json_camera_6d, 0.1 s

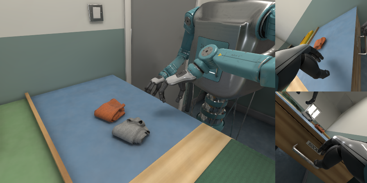R 79 22 950, -40 91 11, -65 -19 -74, 29, tips 15 25 124, 21 69 126, 4 69 125. L 140 31 654, -10 88 47, 99 9 6, 44, tips 15 -17 125, 21 -76 125, 4 -76 125. Base. Camera 1216, 2 -88 -47
{"right": {"position": [0.079, 0.022, 0.950], "rotation": [0.653, 0.363, -0.665, -0.645, -0.193, -0.739], "gripper": 0.029, "thumb": [0.015, 0.025, 0.124], "index": [0.021, 0.069, 0.126], "middle": [0.004, 0.069, 0.125]}, "left": {"position": [0.140, 0.031, 0.654], "rotation": [-0.009, -0.474, 0.881, 0.994, 0.088, 0.057], "gripper": 0.044, "thumb": [0.015, -0.017, 0.125], "index": [0.021, -0.076, 0.125], "middle": [0.004, -0.076, 0.125]}, "base": [0.000, 0.000, 0.000]}

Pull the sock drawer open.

{"right": {"position": [0.074, 0.048, 0.955], "rotation": [0.653, 0.363, -0.665, -0.621, -0.247, -0.744], "gripper": 0.029, "thumb": [0.015, 0.024, 0.124], "index": [0.021, 0.069, 0.125], "middle": [0.004, 0.068, 0.125]}, "left": {"position": [0.140, 0.031, 0.654], "rotation": [-0.009, -0.473, 0.881, 0.994, 0.088, 0.057], "gripper": 0.044, "thumb": [0.015, -0.018, 0.125], "index": [0.021, -0.076, 0.125], "middle": [0.004, -0.077, 0.125]}, "base": [0.000, 0.000, 0.000]}
